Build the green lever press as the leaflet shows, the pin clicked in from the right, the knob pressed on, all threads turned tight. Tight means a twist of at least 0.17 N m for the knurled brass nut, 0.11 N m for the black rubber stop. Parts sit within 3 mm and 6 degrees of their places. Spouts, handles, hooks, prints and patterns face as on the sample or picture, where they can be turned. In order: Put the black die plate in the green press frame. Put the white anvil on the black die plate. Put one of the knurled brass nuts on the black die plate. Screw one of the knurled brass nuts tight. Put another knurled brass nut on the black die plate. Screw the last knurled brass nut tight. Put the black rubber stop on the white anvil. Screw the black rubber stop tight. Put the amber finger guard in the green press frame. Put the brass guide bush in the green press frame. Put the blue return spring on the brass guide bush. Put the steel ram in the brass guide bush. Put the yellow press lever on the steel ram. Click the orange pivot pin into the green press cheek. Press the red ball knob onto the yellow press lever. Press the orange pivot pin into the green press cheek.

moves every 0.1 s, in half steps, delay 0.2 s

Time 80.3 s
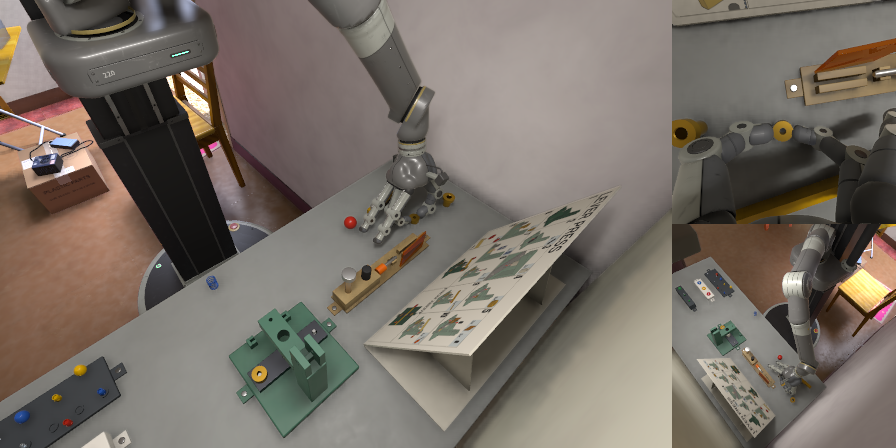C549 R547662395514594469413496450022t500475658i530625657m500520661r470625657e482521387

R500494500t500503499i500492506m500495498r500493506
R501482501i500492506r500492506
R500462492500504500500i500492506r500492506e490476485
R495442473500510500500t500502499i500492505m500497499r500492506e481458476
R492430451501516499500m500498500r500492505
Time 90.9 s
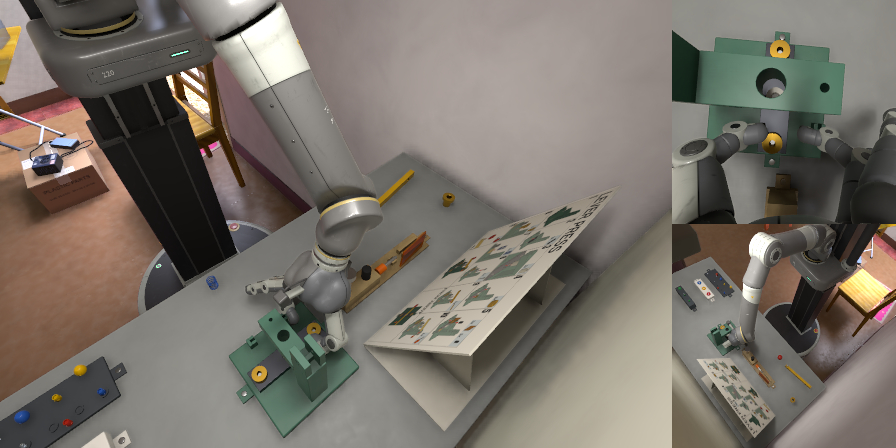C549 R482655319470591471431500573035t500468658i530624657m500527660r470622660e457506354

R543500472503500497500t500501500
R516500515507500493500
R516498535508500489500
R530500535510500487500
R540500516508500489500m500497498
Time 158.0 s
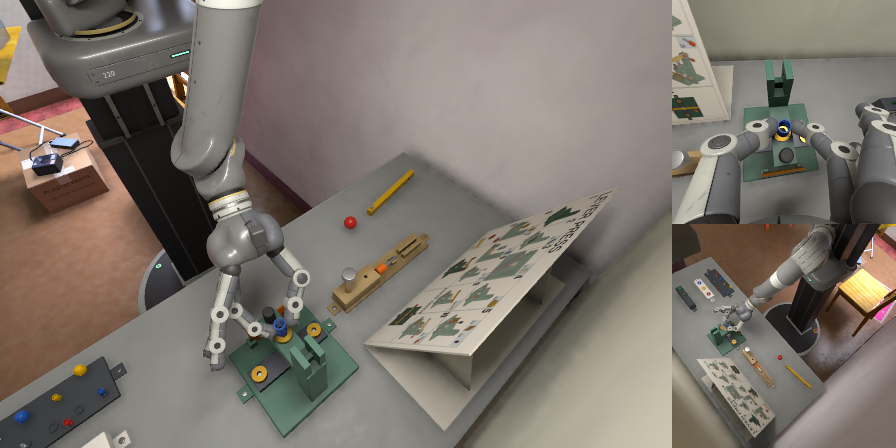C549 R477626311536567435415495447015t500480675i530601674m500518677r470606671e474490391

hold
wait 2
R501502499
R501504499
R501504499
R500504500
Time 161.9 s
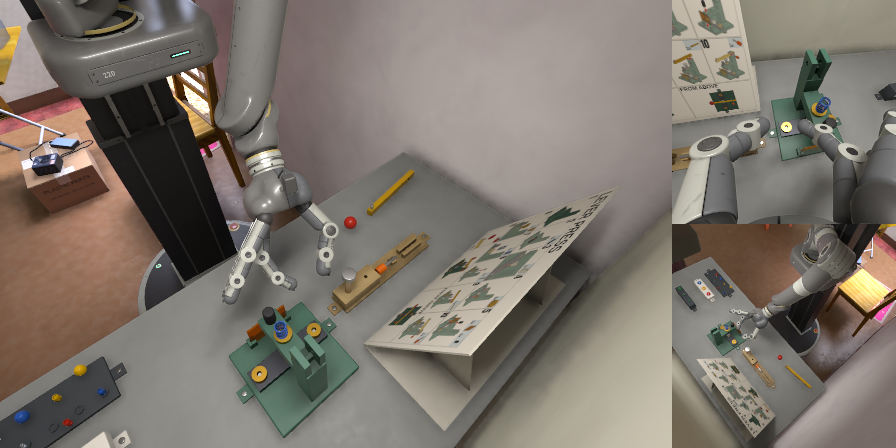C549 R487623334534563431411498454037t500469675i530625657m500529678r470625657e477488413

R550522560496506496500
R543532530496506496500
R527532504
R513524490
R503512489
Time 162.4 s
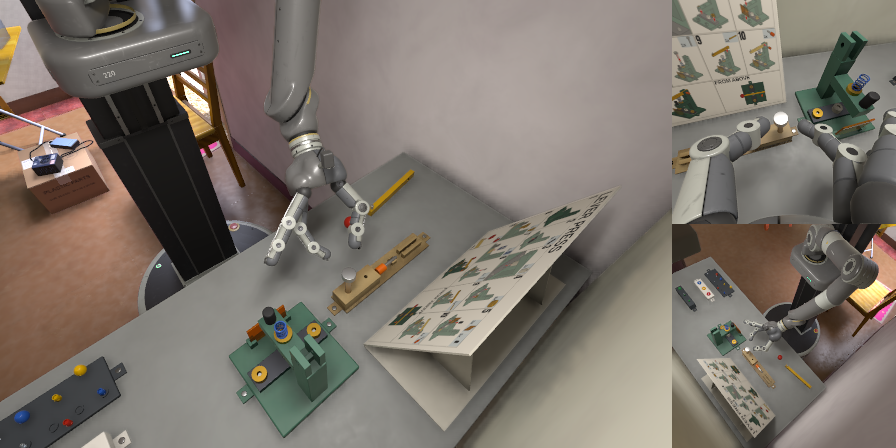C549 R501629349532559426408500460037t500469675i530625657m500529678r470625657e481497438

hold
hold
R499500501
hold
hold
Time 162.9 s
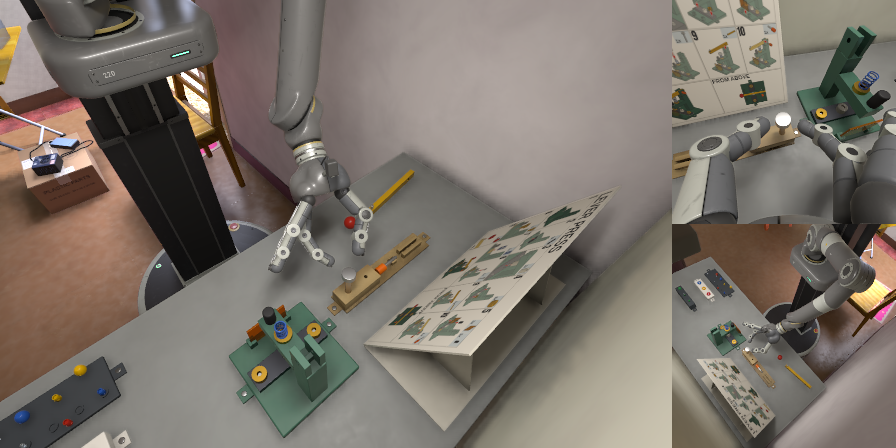C549 R501631348532559426408500460037t500469675i530625657m500529678r470625657e482499437

hold
R503508494
R505516489
R508528480
R510534476
R508530480
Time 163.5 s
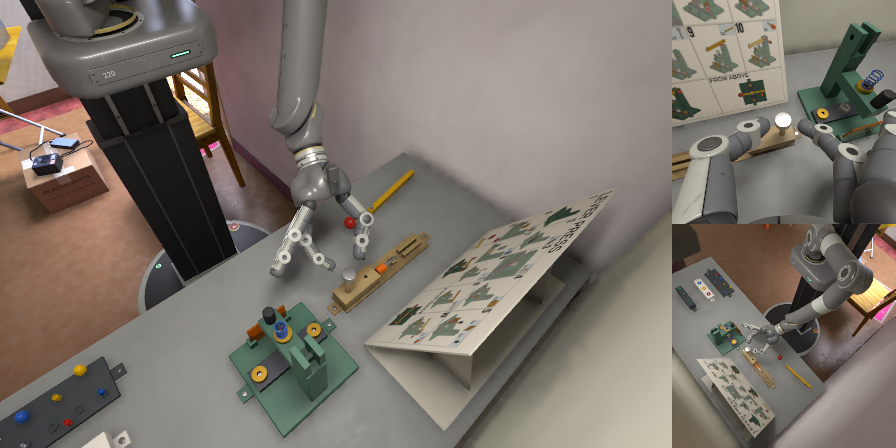C549 R502634346532559426408500460037t500469675i530625657m500529678r470625657e483501436

R507518487
R503508494
R500502497
hold
hold
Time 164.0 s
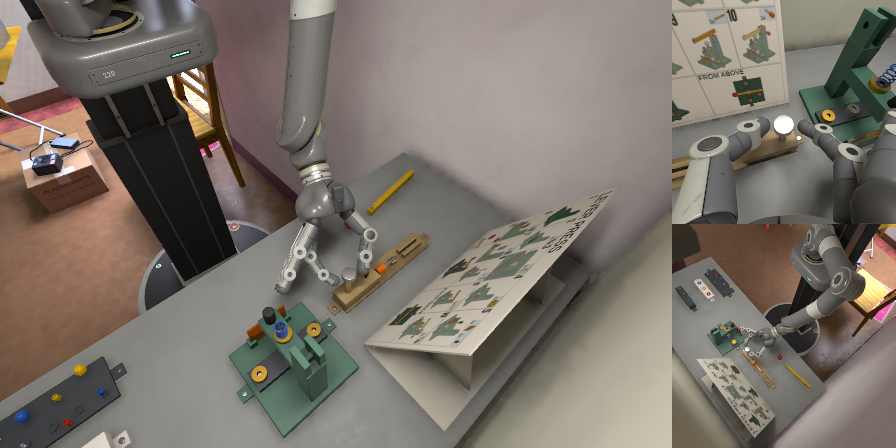C549 R504639342532559426408500460037t500469675i530625657m500529678r470625657e485507431

Rt500503500m500496500
Rt500504500m500495500
hold
Rt500504500m500495500
Rt500504500m500495500
Rt500504500m500495500
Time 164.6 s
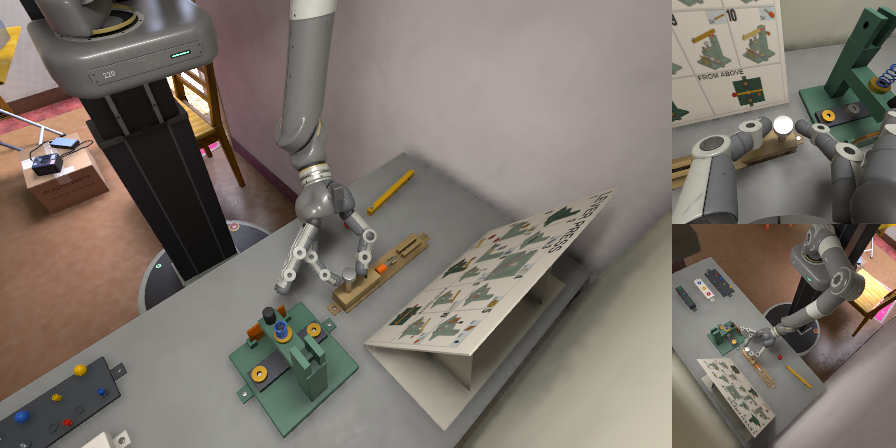C549 R504639342532559426408500460030t500472675i530625657m500525678r470625657e485507431

Rt500501500m500498499
Rt500504499i500496503m500493497r500498502
Rt500507497i500493506m500487495r500493506
Rt500509497i500493506m500486495r500492506
R500498500t500509497i500492506r500492506
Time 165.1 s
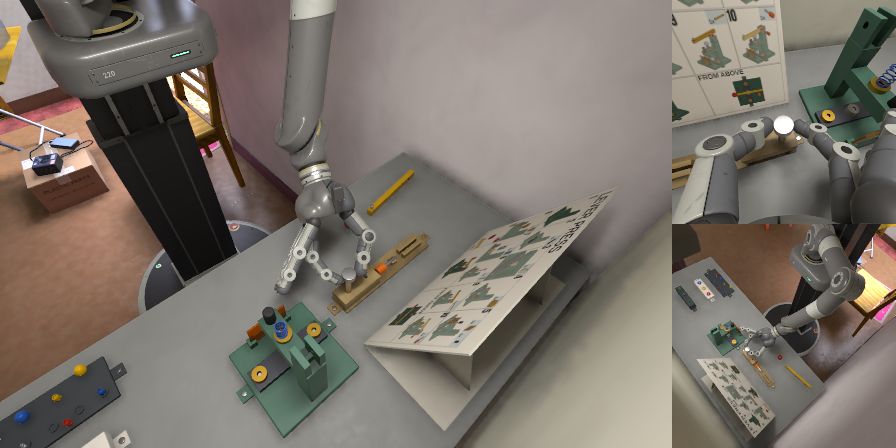C549 R504639342532559426408500460024t500474676i530624658m500522678r470625657e485507431

R500488500i500492506r500492506
R500474500i500492506r500492505
R500456500i500492505r500492505
R497442497i500492505r500492505
R481436479i500492505r500492505
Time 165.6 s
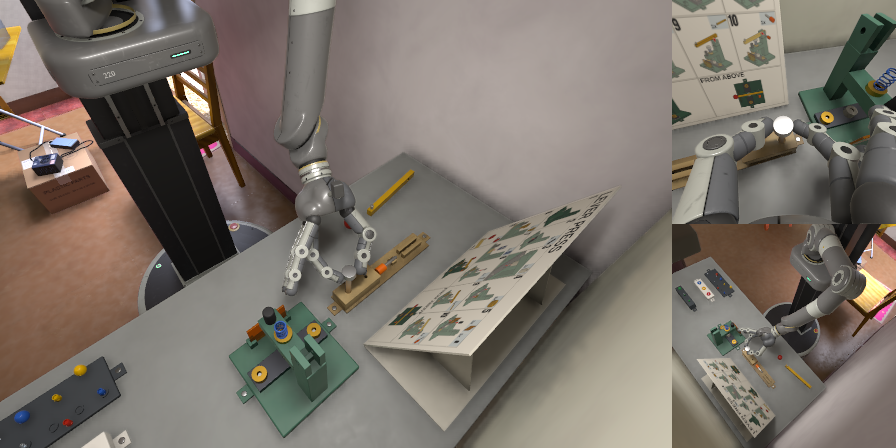C549 R504637342532559426408500460022t500475675i530612667m500521677r470612667e485505431

R464434460500498500500i500492504r500492505
R453438446r500492504e474440447
R447442440500496500500e472446442
R445442439i500495502
R444444437500498500500r500497501
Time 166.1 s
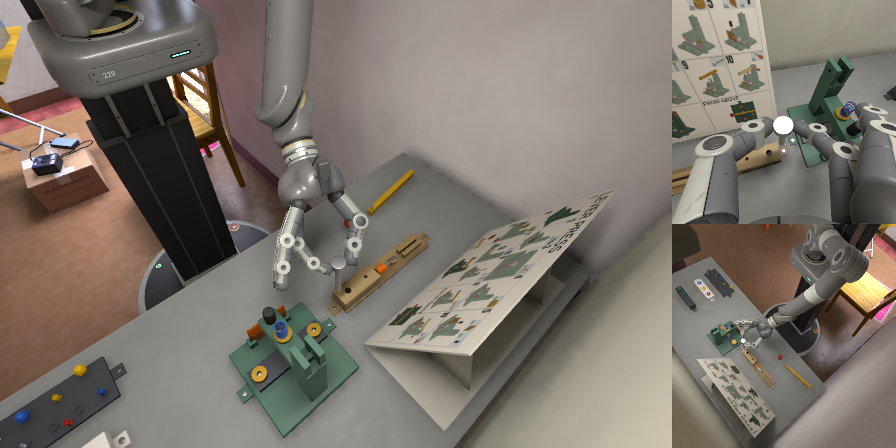C549 R496618333533559426409500459022t500475675i530599674m500521677r470598675e476485421

R444444434500498500500
R445446439500496500500
R450454443e458462448
R457472453e471478458
R477496472e491500469
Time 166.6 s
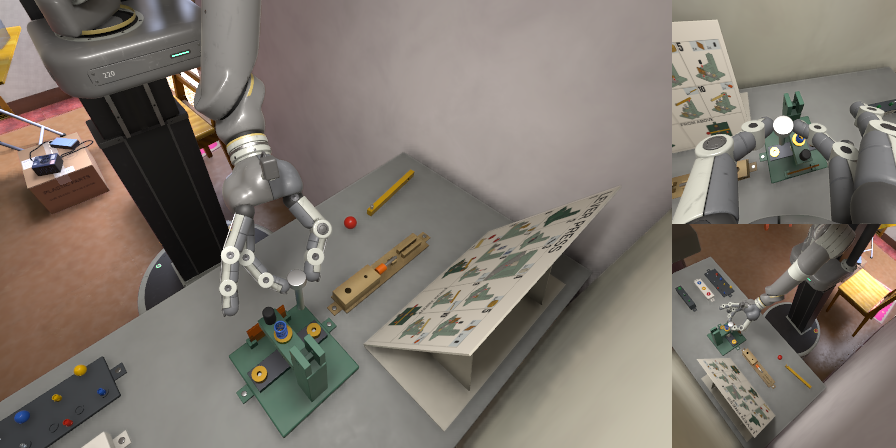C549 R481603316535559427410500456022t500475675i530595676m500521677r470595676e464471404

R493514490e508516486
R500514500e511516494
Re504506499
hold
hold
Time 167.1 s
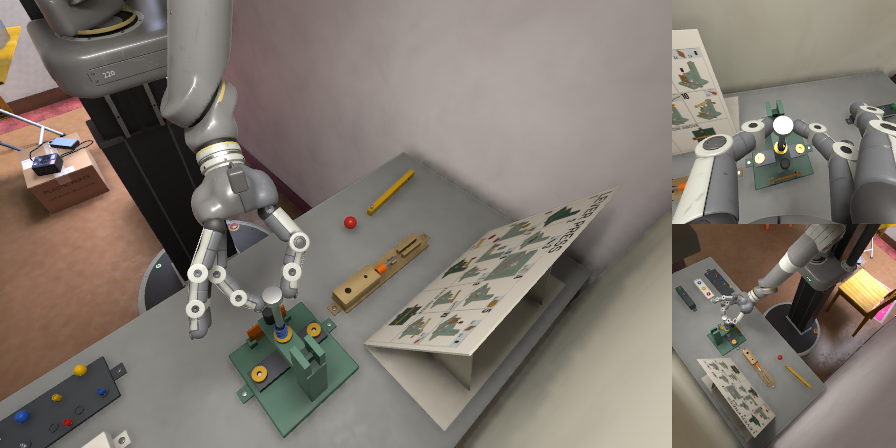C549 R477603311536559427410500456022t500475675i530595676m500521677r470595676e464472399

hold
R499500501501498499500
R497502500
R497504497
R500508500
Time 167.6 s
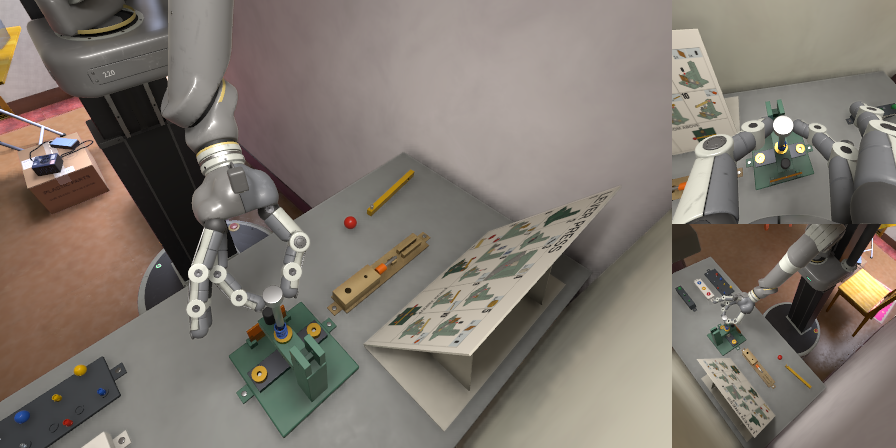C549 R476604311536559428411500455022t500475675i530595676m500521677r470594676e464472398

R501510501
R499512501
R497516500
R500518500
R500518500
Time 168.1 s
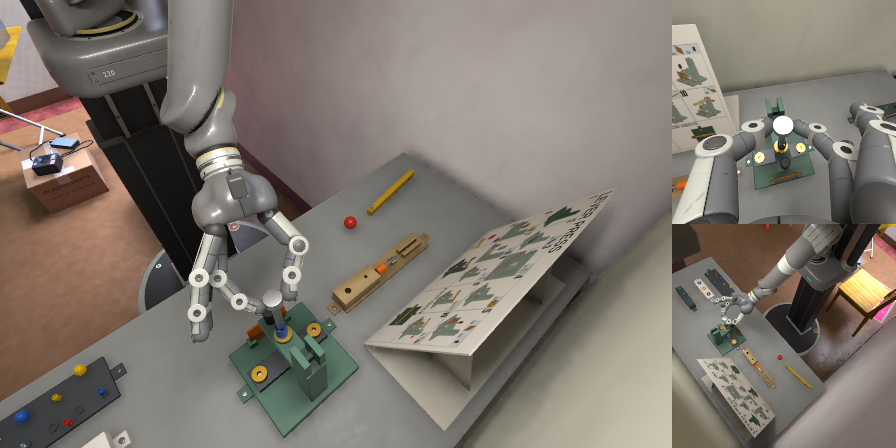C549 R476606311536559428411500455022t500475675i530595676m500521677r470594676e465474397

R500518500e514520500
R500514500
R500510500
R500508500
R500510500
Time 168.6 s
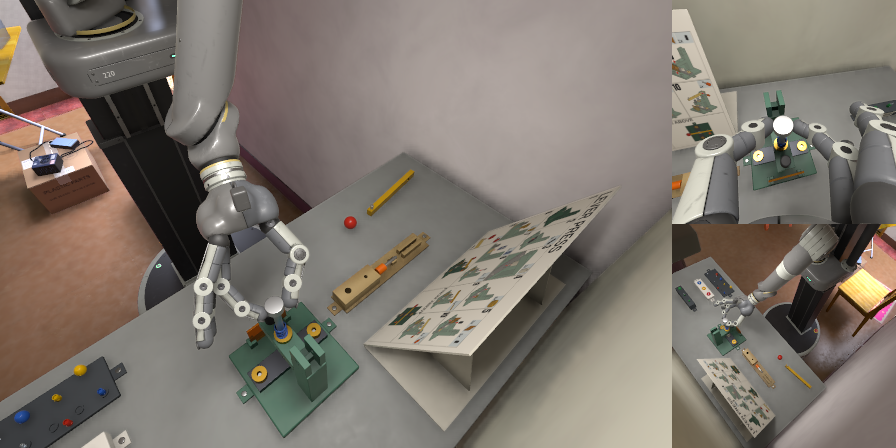C549 R476611311537559428411500455022t500475675i530595676m500521677r470594676e469480395

R499508501
R499506501
hold
hold
hold
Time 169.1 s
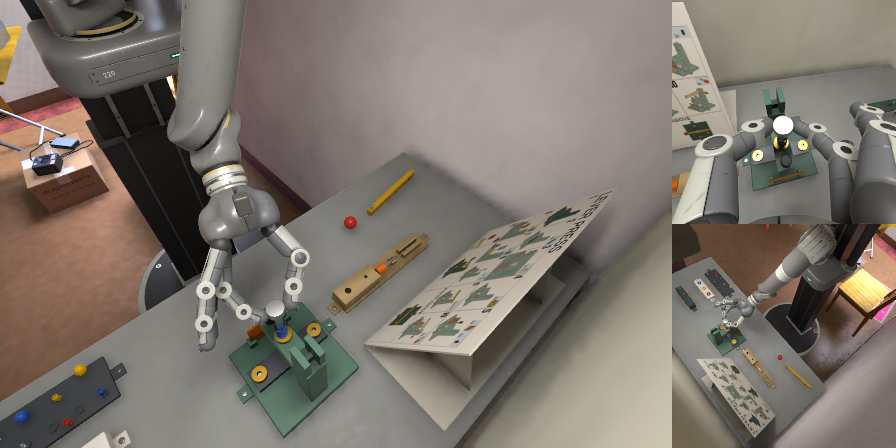C549 R476613311537559428411500455022t500475675i530595676m500521677r470594676e470482395

R500508500
R500516500
R500522500
R500524500
R500526500
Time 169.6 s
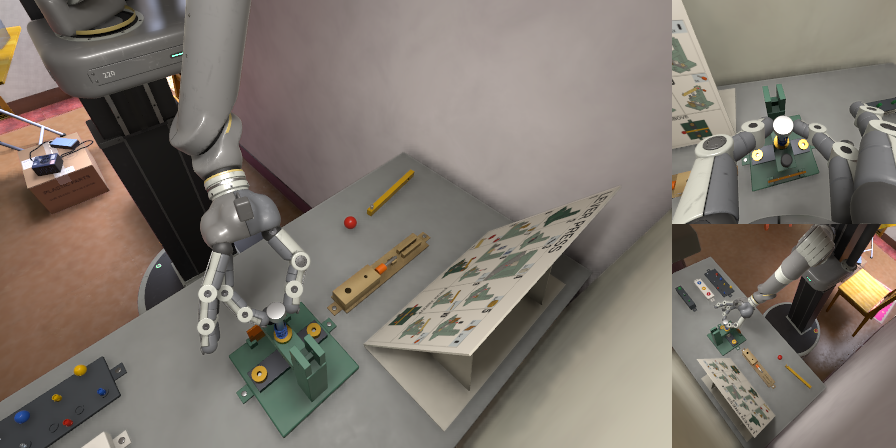C549 R476616311536559428411500455022t500475675i530595676m500521677r470594676e471484394

R499526501e515530496
R499524501
R500520500
R500514500
R500510500
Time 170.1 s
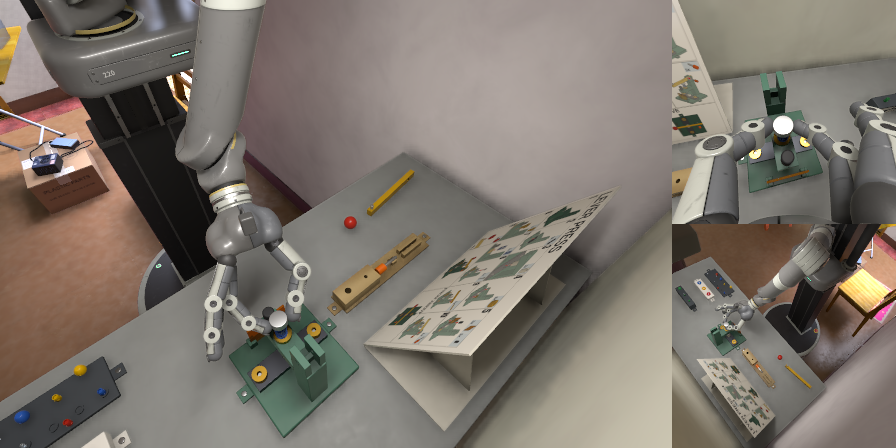C549 R476623311537559428411500455022t500475675i530595676m500521677r470594676e475492392

R500506500
R500504500
hold
hold
hold
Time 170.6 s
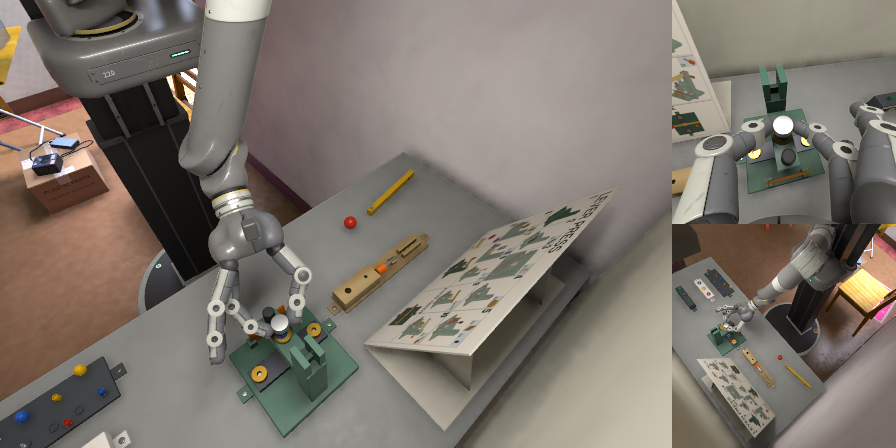C549 R476625311537559428411500455022t500475675i530595676m500521677r470594676e475494391

Rt500505498m500494498
Rt500501500m500499500
Rt500498500m500501500
Rt500497500m500502500
Rt500496500m500503500
Rt500495500i500509496m500506500r500509496
Rt500497500i500517491r500517491
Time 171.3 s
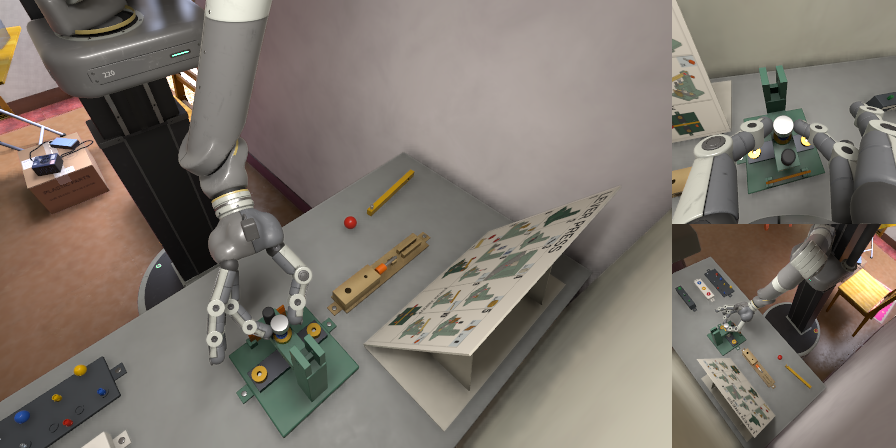C549 R476625311537559428411500455027t500472676i530595676m500523678r470594676e475494391

Rt500498500i500517490m500504500r500517490
Ri500516489r500516489
Ri500514489r500514490
Ri500511492r500510492
Ri500507495r500506495
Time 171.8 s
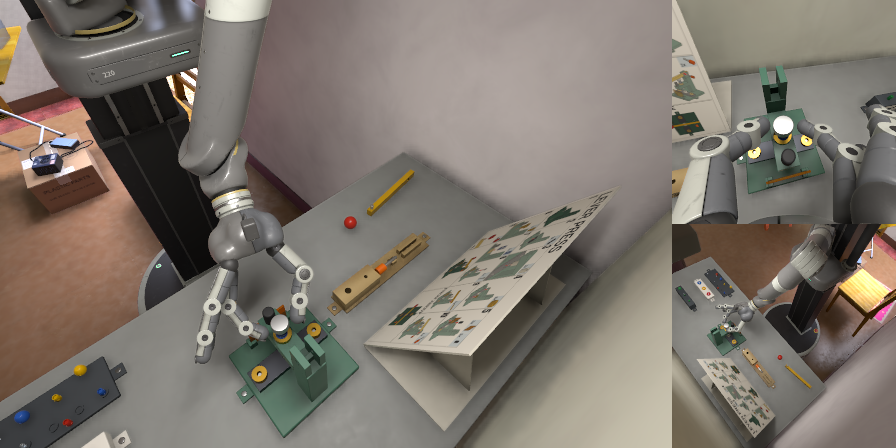C549 R476625311537559428411500455037t500469676i530615664m500529678r470615664e475494391

hold
hold
R497490506r500505496
R495478514500498500500i500501499
R499472533500490500500r500503497
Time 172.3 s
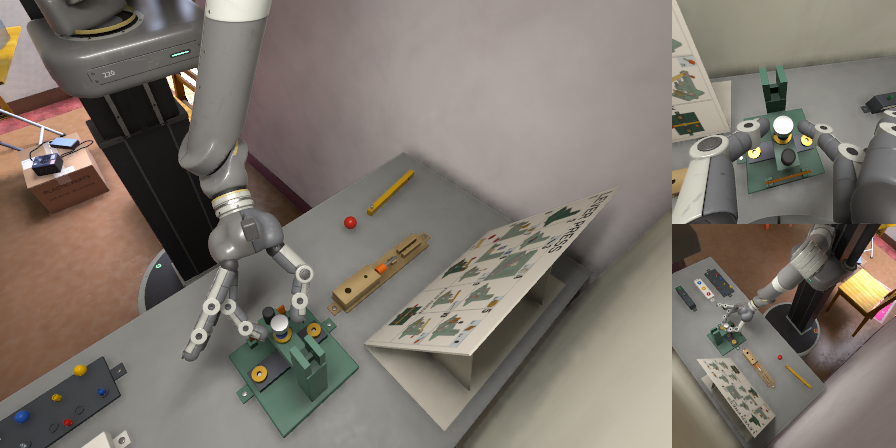C549 R476625311537559428411500455037t500469676i530624658m500529678r470621660e475494391

R508472547500480503500i500502498e489468520
R521480556501472504500e492476520
R529492559501466504500e494486509
R531500558501464504500e497492503
R529502559501464504500e497494503
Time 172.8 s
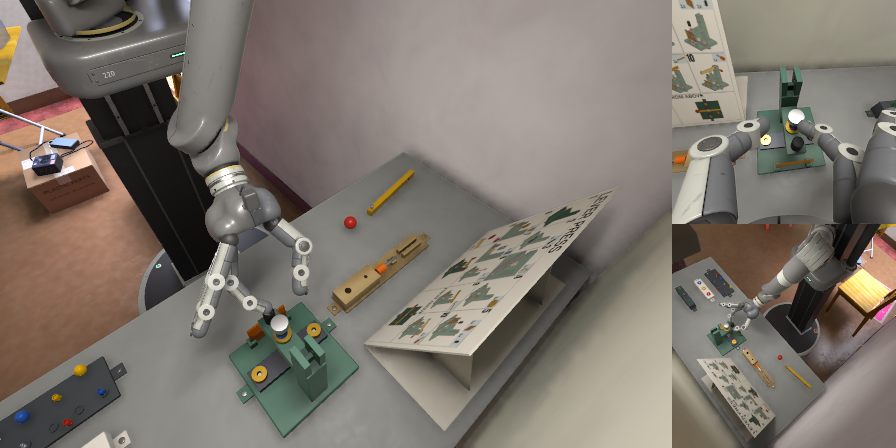C549 R478619321545560434418499443037t500469676i530623659m500529678r470625657e473486395

R531500560501464504500e496492504
R532500559503464503500e497492506
R533500557503462503500e499492504
R532500556503462506500e497492509
R531500558503464506500e497492511
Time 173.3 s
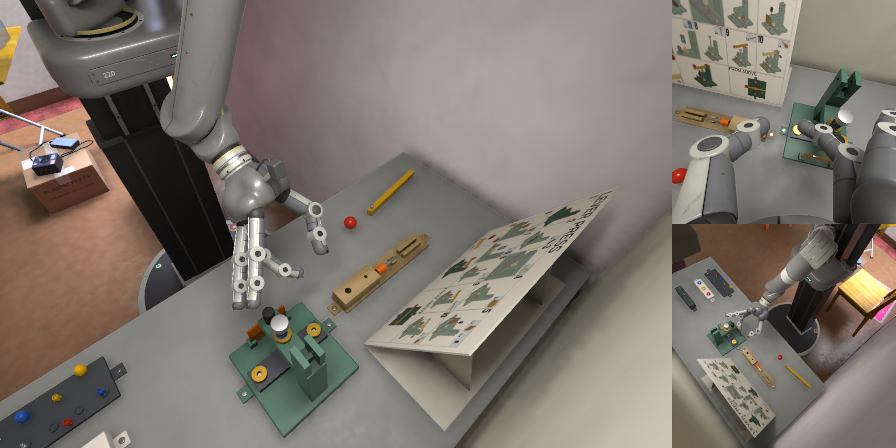C549 R487619338562563453441497419037t500469676i530623659m500529678r470625657e472484397

R532502559501464504500e502496513
R533506557501464504500e504500513
R533508557501464504500e506504514
R533510557500464503500e507506518
R535514559499464504500e509510520
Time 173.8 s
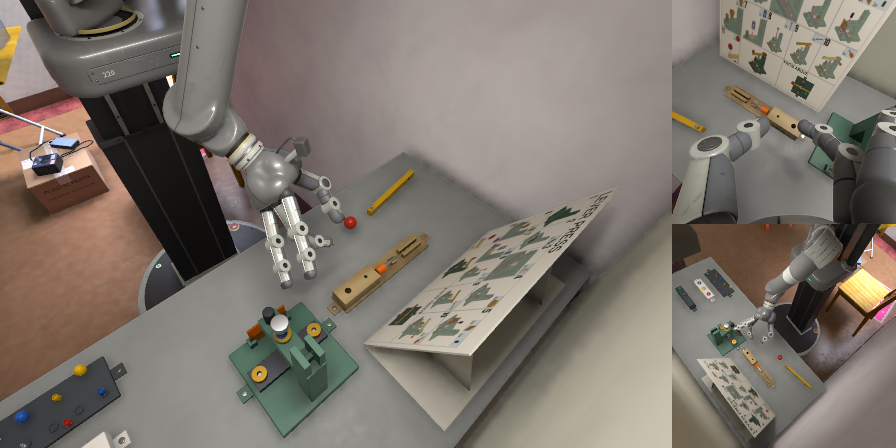C549 R496620355571567477473496404037t500469676i530623659m500529678r470625657e473483401

R535516559500464506500e510512521
R535518559500464506500e512512522
R533520557499464504500e514518522
R535524559497464503500e517522525
R535526559497464503500e516524527
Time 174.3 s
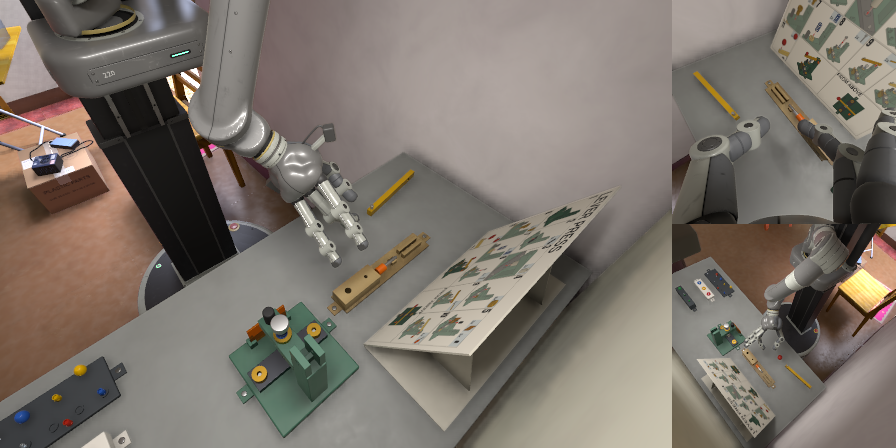C549 R506624371572570501507495400037t500469676i530623659m500529678r470625657e475486407

R535528559499464504500e516526529
R535528559499464504500e516526529
R536526557497464503500e515526531
R536526557496464504500e513526535
R536528560496464504500e513526535
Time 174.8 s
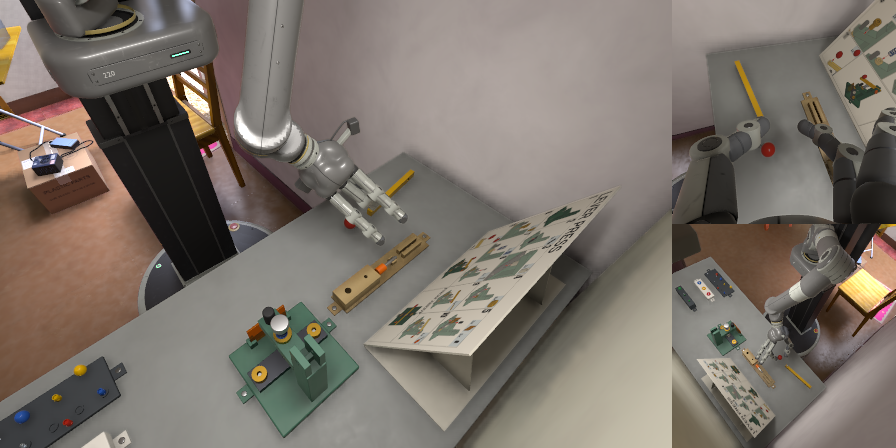C549 R516631388565572524541493409037t500469676i530623659m500529678r470625657e480492414

R536528560497464503500e513528532
R535530559499466504500e512530531
R535538553497472503500e513540530
R533546546499480501500e515546525
R525540532499490501500
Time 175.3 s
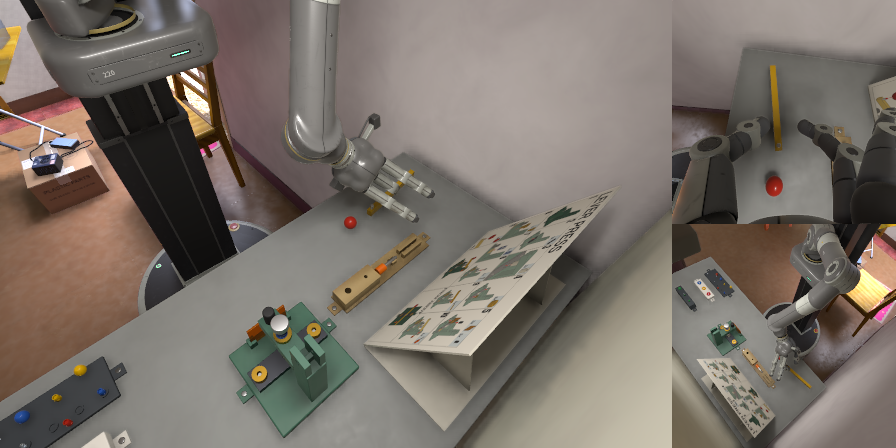C549 R525639405551576542570493428037t500469676i530623659m500529678r470625657e484500424

R513528515
R504514504
hold
hold
hold
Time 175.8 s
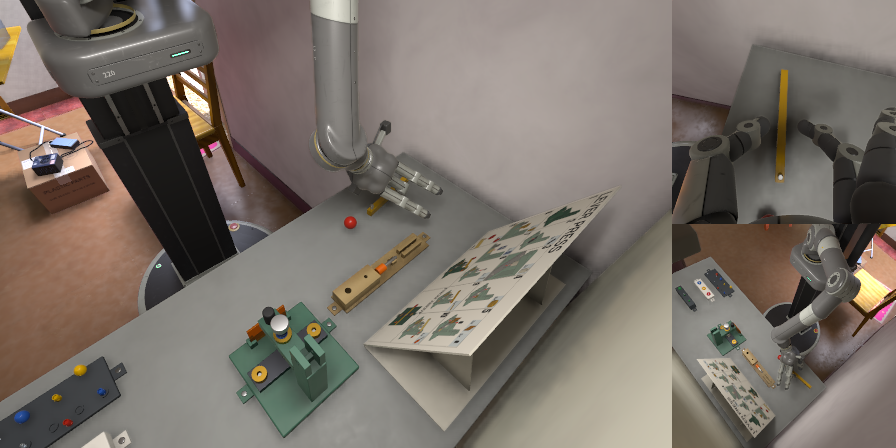C549 R531649413545577545576493436037t500469676i530623659m500529678r470625657e486509427

hold
R503508503
R506518508
R510530513
R513538515
R513534513e507536504
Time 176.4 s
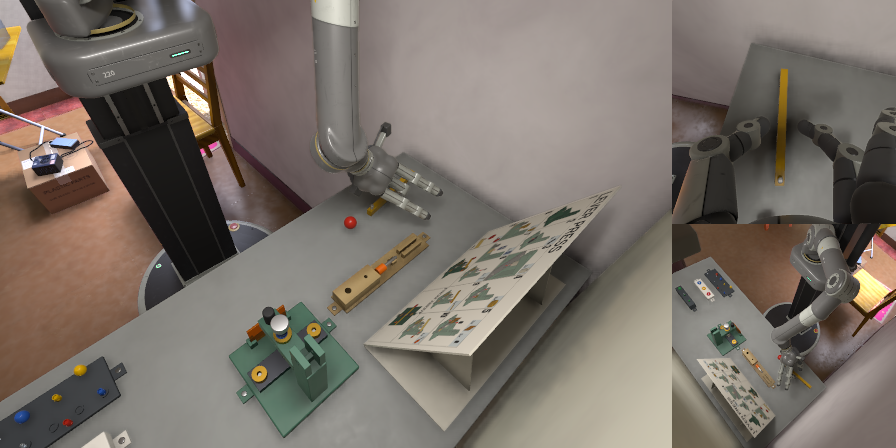C549 R532651414546577545576493435037t500469676i530623659m500529678r470625657e487512427

R509522508e504524507
Re501510504
R500502500
hold
hold
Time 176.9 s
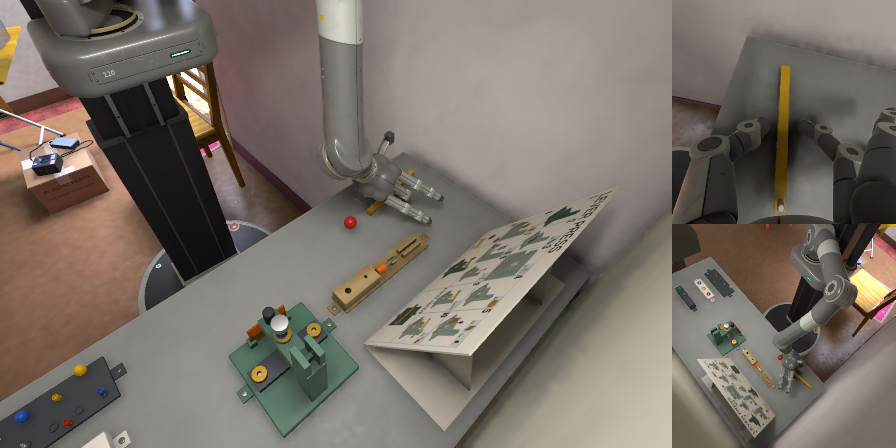C549 R534658416546577545576493435037t500469676i530623659m500529678r470625657e488517428

Rt500504500i500502498m500496500
hold
Rt500504500m500496500
Rt500504500m500496500
Rt500504500m500496500
Rt500504500m500496500
Rt500504500m500496500
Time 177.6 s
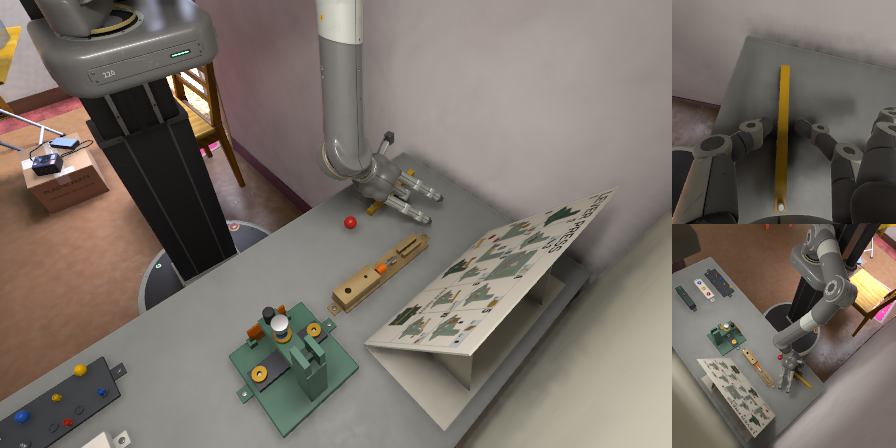C549 R534658416546577545576493435029t500473676i530622660m500524678r470625657e488517428

Rt500504500m500496500
Rt500504500m500496500
Rt500504500m500496500
Rt500504500m500496500
Rt500504500m500496500
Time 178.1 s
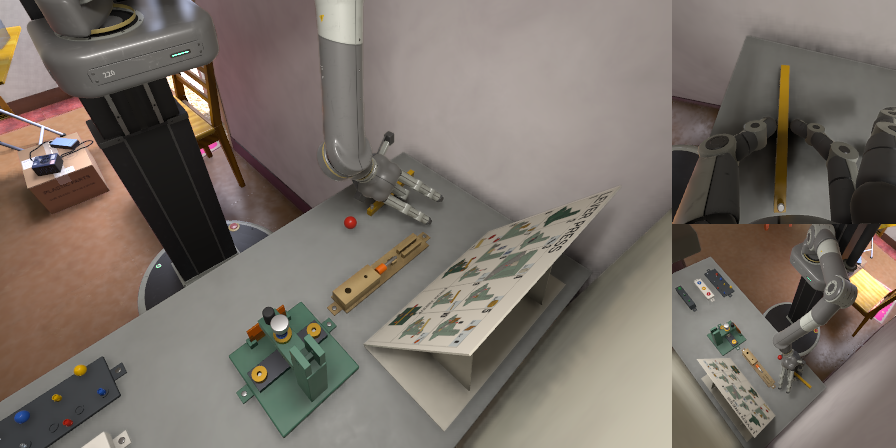C549 R534658416546577545576493435016t500479675i530622660m500518678r470625657e488517428

Rt500499500m500496500
Rt500502499m500496498r500499501
Rt500507497i500499500m500488495r500494505
Rt500513495i500495504m500483492r500493506
R499492501t500508497i500492506m500490496r500492506
R500480500t500505498i500494505m500493497r500492506
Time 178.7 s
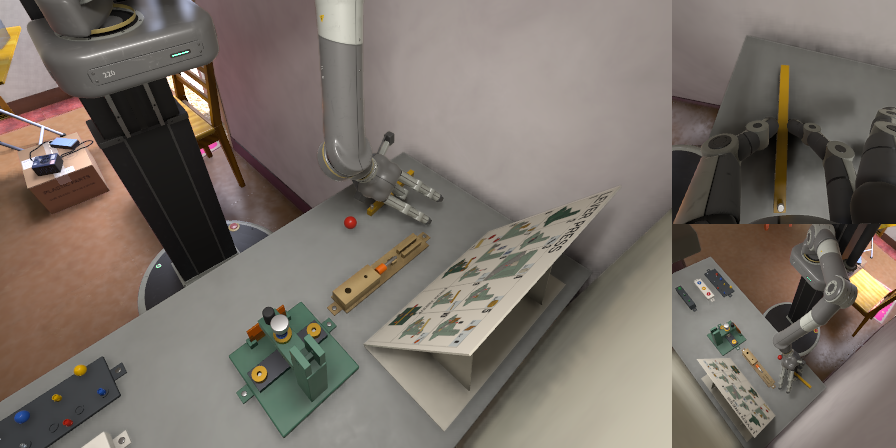C549 R534658416546577545576493435009t500481675i530619662m500514677r470622659e488517428

R496460496501502499500t500506498i500496503m500491497r500492506
R489438489500506500500t500507497m500489495r500492505e486444506
R474434472500514500500t500509497i500498501m500486494r500492505e483438503
R455446454500526500500t500510496m500484493r500492505e484446488
R444460440500534500500t500511495m500483492r500492505e485454475
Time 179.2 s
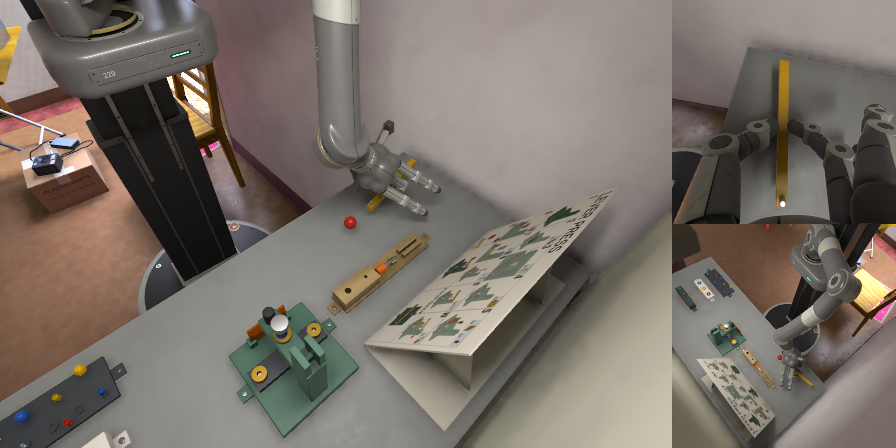C549 R532646414548577543572493431009t500482675i530609670m500514677r470608669e485506429

R442466436500536500500t500513495i500497502m500481491r500492505e487462473
R441470437500536500500i500495503r500493503e487466470
R441470437501536501500m500480491e487468470
R442470439501536501500i500498501r500497501e485470472
R443468439500536500500i500498501r500498501e484470473
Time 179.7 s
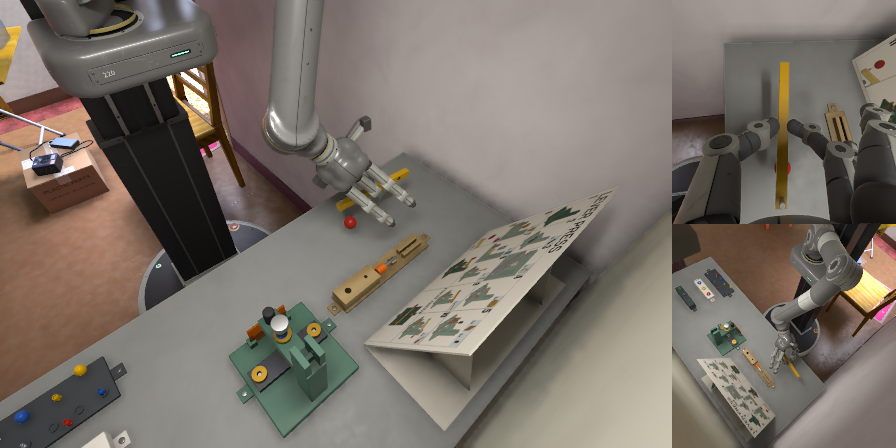C549 R516637396560577524545493411008t500482675i530604673m500514677r470597675e481495422

R444468437500536500500e484472473
R447468434500538500500e483472472
R449470431500538500500i500498501e483472472
R451470430500536500500e483474472
R454470427500536500500e481474473
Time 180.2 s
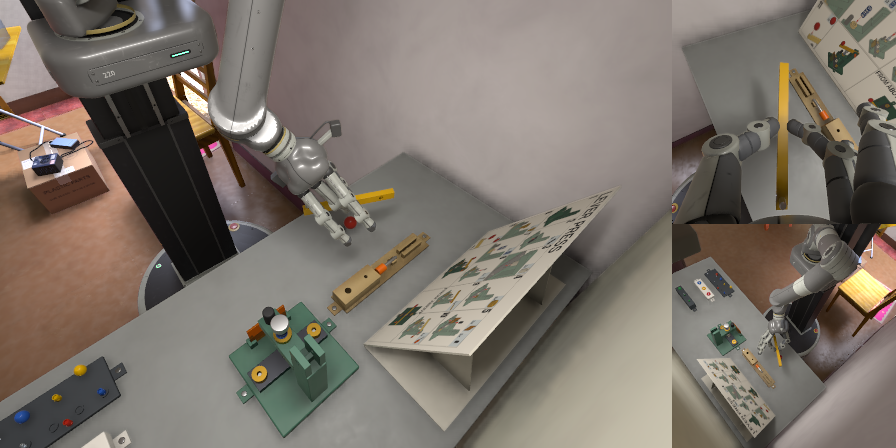C549 R502629379564576504514493401008t500482675i530602673m500514677r470595676e478488416

R458470423500536500500e480472475
R462468419499536501500i500498501e477472478
R465468416499536501500e477472481
R468468413500536500500e480474481
R470470413500536500500e480476483
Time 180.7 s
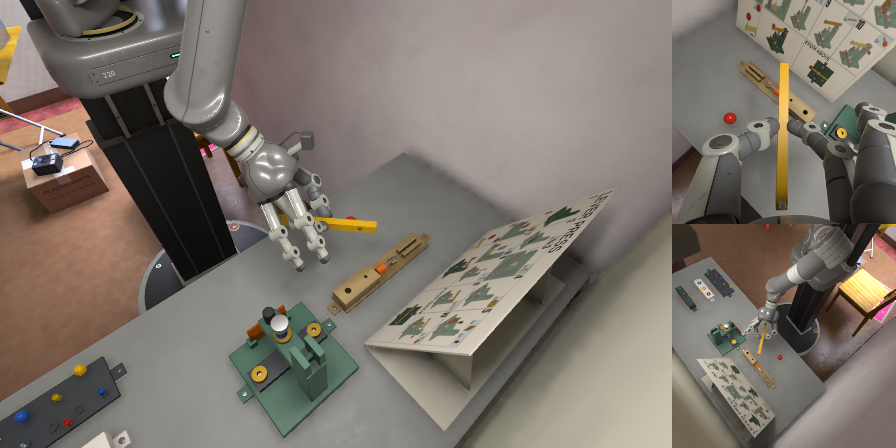C549 R491621358562577482480493402008t500482675i530600674m500514677r470595676e473481408

R472468408500538500500e479476485
R470468410499538501500e477478489
R469468411499536501500e480480489
R470468410499536501500
R475472414499536499500
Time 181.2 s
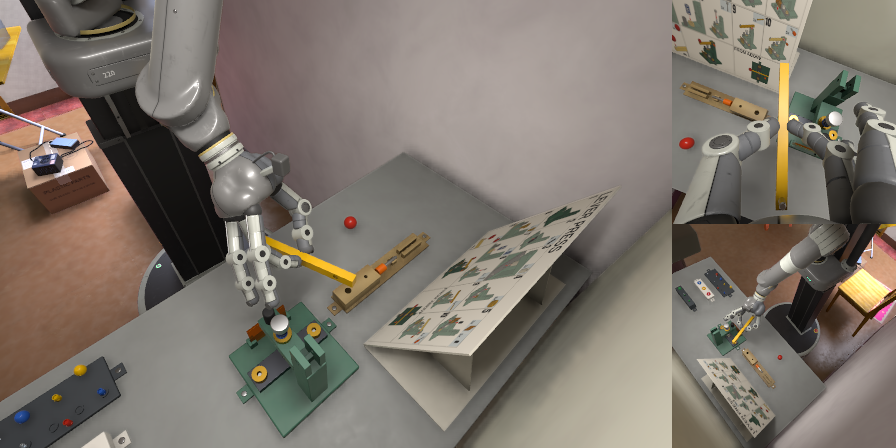C549 R482613332552577462447493415008t500482675i530599675m500514677r470595676e467474403

R478480417499534499500
R486494437499524501500e503508489
R499510466499512501500e515520496
R504514490e516520498
R503508500
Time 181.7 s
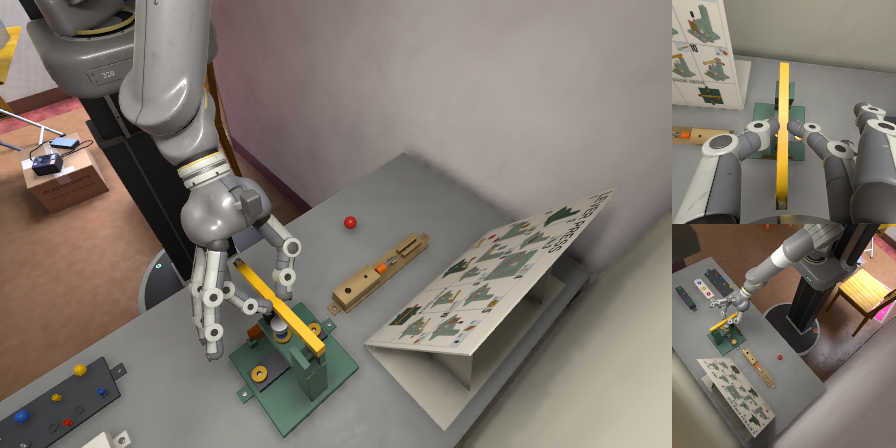C549 R476609311539577449426493433008t500482675i530599675m500514677r470595676e463472398

hold
hold
hold
hold
R500502500506502503500
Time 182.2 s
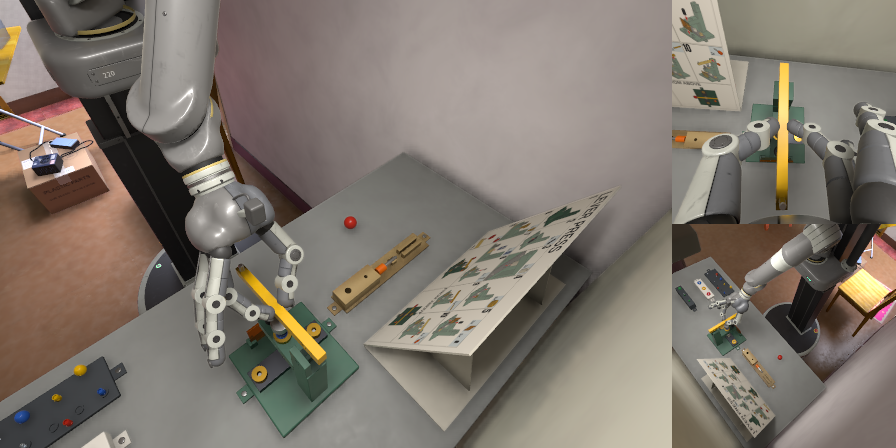C549 R477610310539576448425493434008t500482675i530599675m500514677r470595676e465475397

R500504500510506507500
R499502499
R500502500
R499504501
R499504501
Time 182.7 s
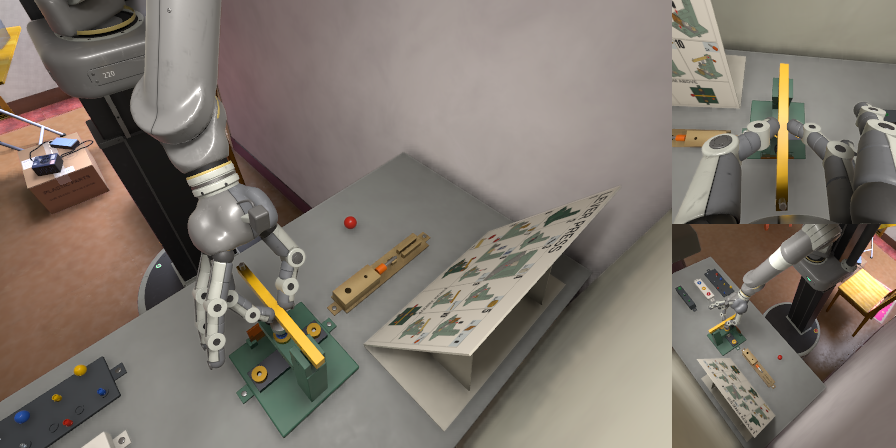C549 R477612310535580451424493436008t500482675i530599675m500514677r470595676e464473396

R500504500
R500506500
R500506500
R499506501
R499504501
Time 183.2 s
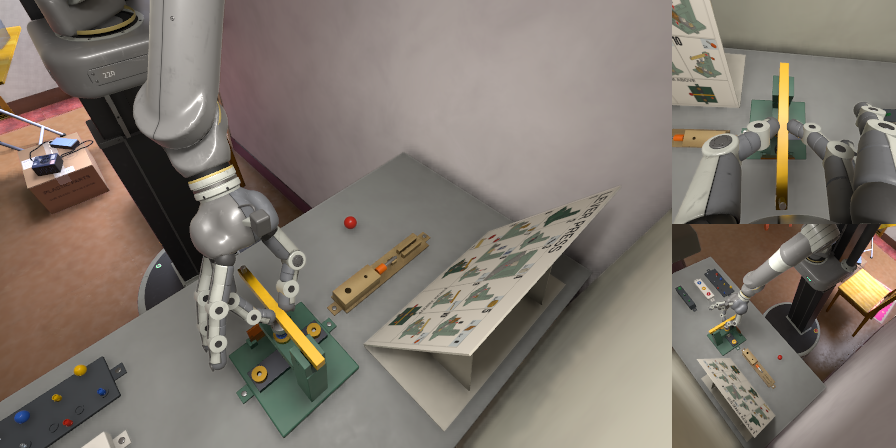C549 R477613310535580451424493435008t500482675i530599675m500514677r470595676e465474396

R499502501
hold
hold
R499494501501500501500
R499490501504500504500
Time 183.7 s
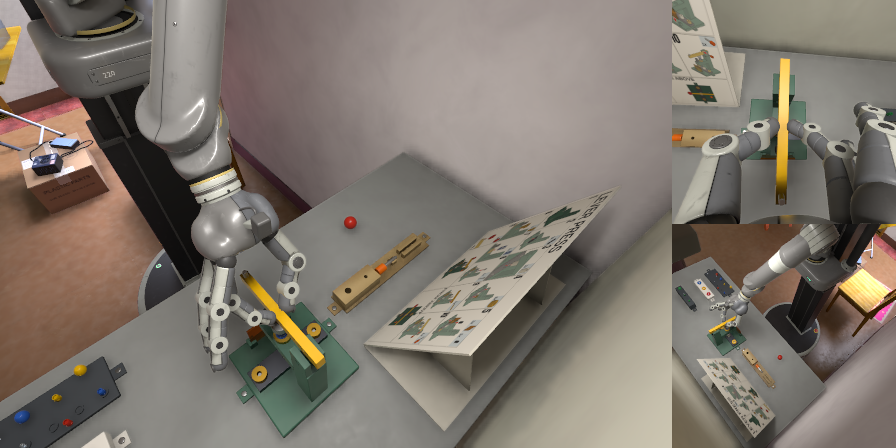C549 R477615310535580451424493435008t500482675i530599675m500514677r470595676e466476395

R499488501507500504500
R499488499509500506500
R500492497506500506500e470476479
R503494497504500504500e473482479
hold
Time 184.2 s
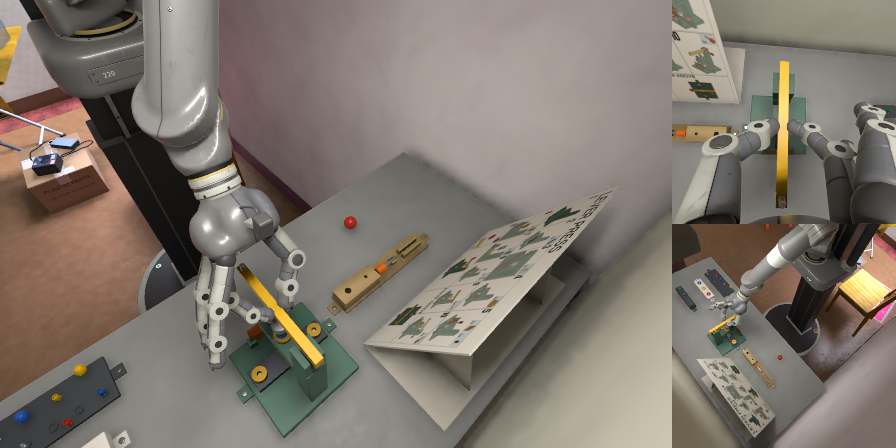C549 R476612310531583455424494435008t500482675i530599675m500514677r470595676e459470392

hold
hold
hold
hold
R499500499
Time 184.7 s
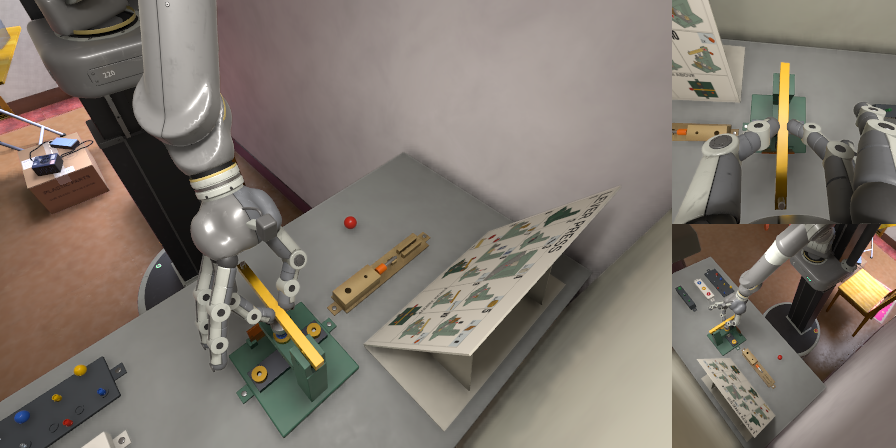C549 R477612310531584456424494435008t500482675i530599675m500514677r470595676e458469391

R499504499499498499500
R500508500497498497500
R500512503496500496500
R500514503
R499512501497500497500
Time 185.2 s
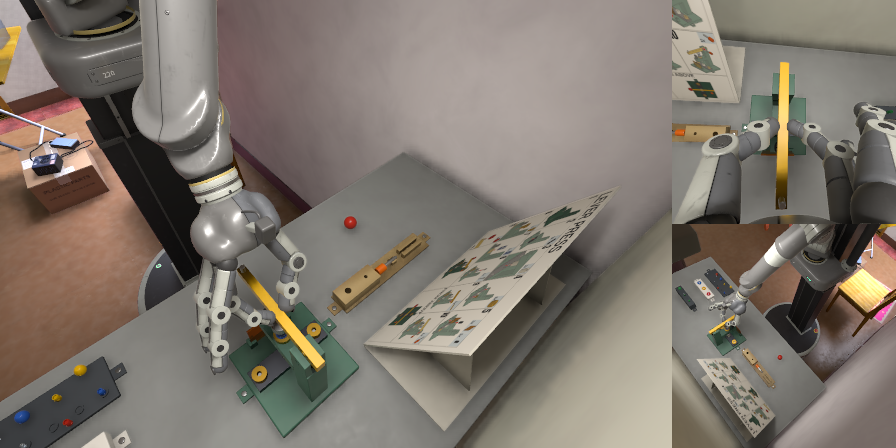C549 R477614310532583455425494435008t500482675i530599675m500514677r470595676e459470391

R497512500496500496500
R497512503
R499508501497500497500
R499506501
R499504501499500499500
